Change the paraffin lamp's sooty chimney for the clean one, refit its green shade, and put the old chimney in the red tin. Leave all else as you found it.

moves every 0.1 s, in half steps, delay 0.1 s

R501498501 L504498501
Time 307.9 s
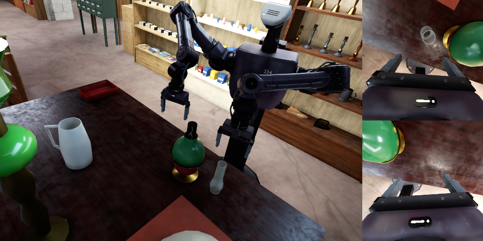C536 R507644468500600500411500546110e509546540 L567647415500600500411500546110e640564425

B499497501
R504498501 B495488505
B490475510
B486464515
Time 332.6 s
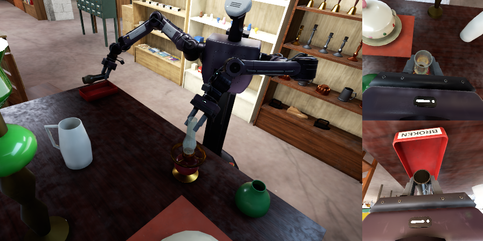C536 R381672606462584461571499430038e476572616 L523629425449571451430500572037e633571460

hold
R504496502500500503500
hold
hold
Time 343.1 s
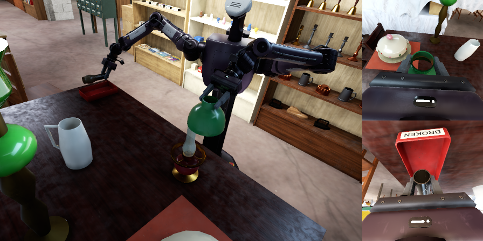C536 R381672606461584461571501430038e475573616 L533595420439550438429500570058e652563466

L455500525e449484498
L474498516e469492500
L492496509
hold
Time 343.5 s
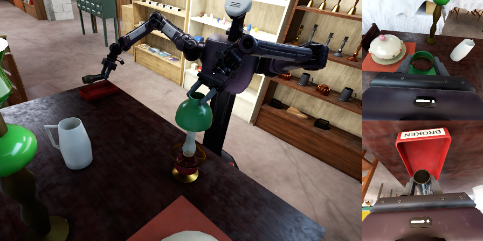C536 R381672607461584461572501430038e475572617 L523595424439550439429500571058e642560466

hold
hold
hold
L503510500
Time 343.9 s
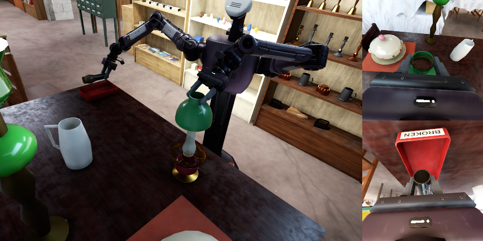C536 R381672606461584461572501430038e476572617 L523595425439550439429500571058e641560466

L503524500
L504550502
L506572500e500530484
L506592500e499536483
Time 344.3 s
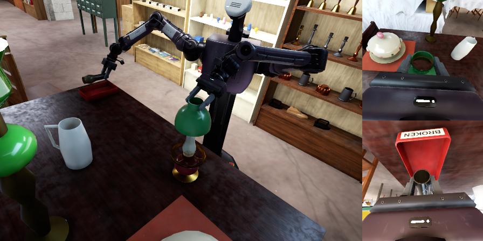C536 R381672607461584461572501430038e475572617 L523604424439550439429500571058e641563464

L504600502e496540483
L503604503e493544482
L503600503e491544484
L503586503e490538488
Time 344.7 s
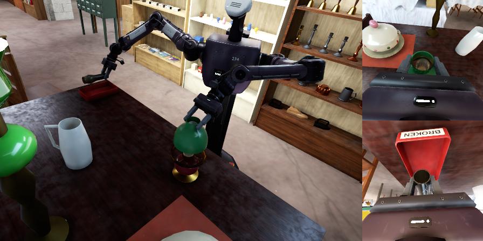C536 R381672606461584461572501430038e475572617 L523626424438550439429500571058e641572460

L503568503e489532491
L504546502e492522494
L504526502e495512497
L504518502e496508498
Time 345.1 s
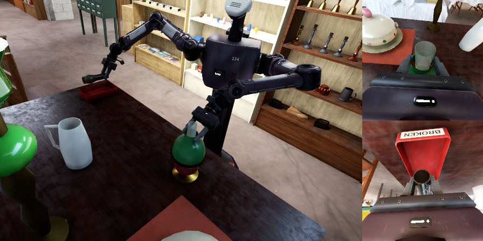C536 R381672606461584461572501430038e475572617 L523640424439550439429500571058e640579458

L504512502e496506498
L504506502
hold
hold
L503500500501500502524
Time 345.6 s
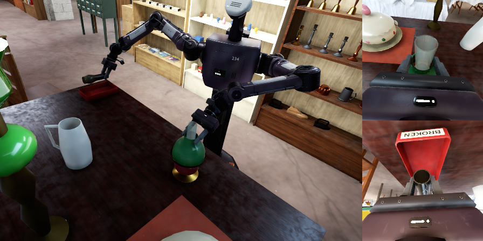C536 R381672607461584461572501430038e475572617 L523643424438550439430500571058e639580458

hold
hold
hold
hold
hold
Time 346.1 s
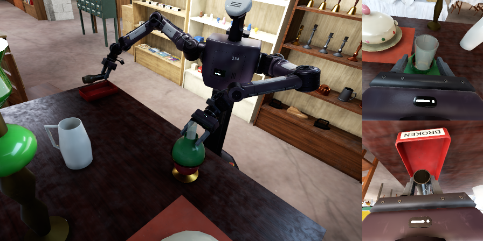C536 R381672606461584461572501430038e475572617 L523643424438550439429500571082e639581458

L503498503
hold
R503502500 L507496505
R503512500 L512492511
R504532499499500498500 L525484523
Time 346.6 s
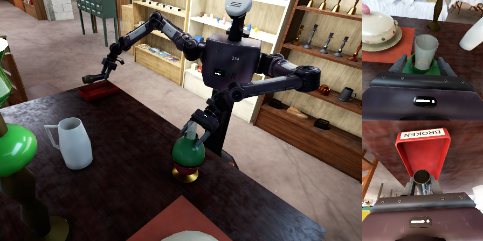C536 R381672606461584461572501430038e475573617 L524643425438550439429499571082e640581458

R506556498497502500500 L541474539e531482508
R506570498 L552466550
R504572502 L562460561
R504560502 L563460562e545478517
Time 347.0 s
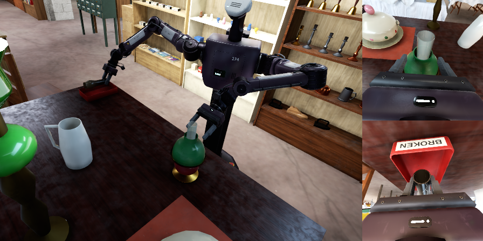C536 R382684606461583460571499430038e472580616 L531638432438550439430499571082e647578460

R503540500 L556464555e538476517
R503524500 L545472541e527482514
R503514500 L530480527
R503508500 L517490514
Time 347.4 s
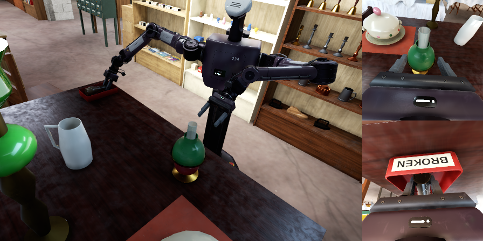C536 R382694606461583460571500430038e470588615 L543630444438549439430499571082e657574463

L507496505
hold
R503498500502500499500
hold
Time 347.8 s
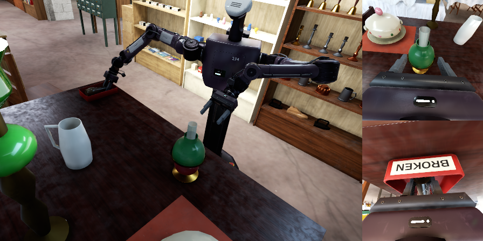C536 R382695606461583460571500429038e470589615 L545629445438550439429499571082e658573464

hold
R503500500500500500518
hold
hold
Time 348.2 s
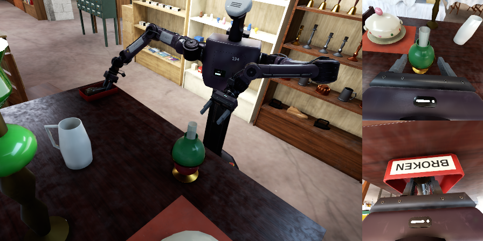C536 R382695606461583461571500429038e470589615 L545629445438550439429499571082e658573464

hold
R501496502
hold
R505492503
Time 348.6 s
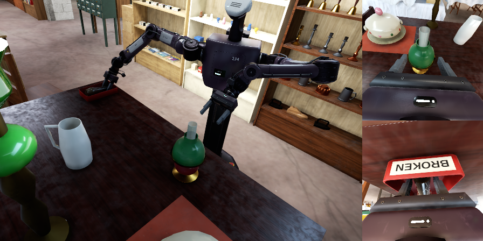C536 R382695606461583461571500429056e469589615 L545629445438550439429499571082e658573464

R508482506
R513466512
R520444517
R525424523
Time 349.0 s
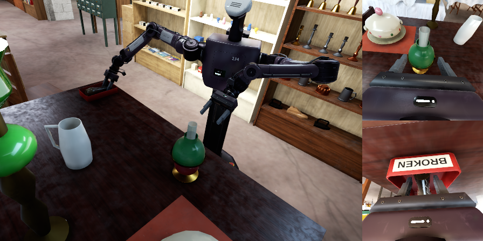C536 R383692607461583461571500429056e471586616 L545629445438550439429499571082e658573464

R528410526
R526410525
R524420522
R520438517
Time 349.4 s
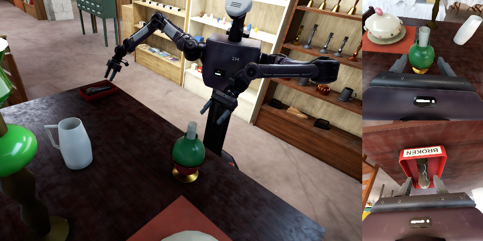C536 R388674613461583461571500429056e478571619 L545629445438550439429499571082e658573464

R513458512
R508478506
R504492505
hold
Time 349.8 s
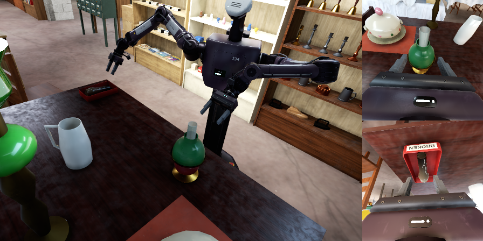C536 R391664615461583461571500429056e483564619 L545629445438550439429499571082e658573464

hold
hold
hold
hold
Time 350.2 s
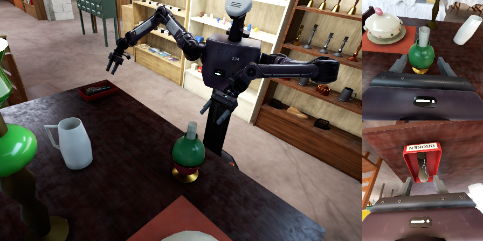C536 R391664615461583461571500429056e483565619 L545629445438550439429499571082e658573464

hold
hold
hold
hold
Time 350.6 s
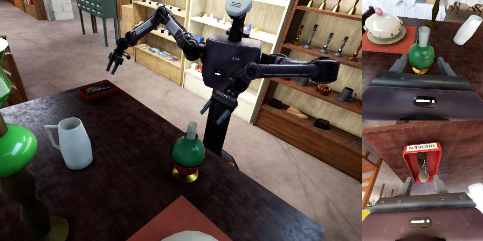C536 R391664615461583461571500429056e483565619 L545629445438550439429499571082e658573464

done
